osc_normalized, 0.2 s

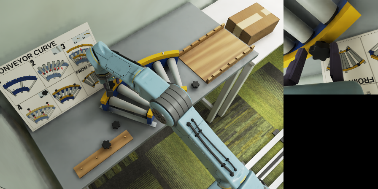R 732 92 112, 0 0 -100, 15 99 0, 45. Base. Camera 194 335 993, 40 -32 -86, -62 -78 0

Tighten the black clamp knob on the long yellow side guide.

[-0.035, 0.046, 0.100, 0.001, 0.003, -0.013, -0.24, 0.000, 0.000, 0.000]
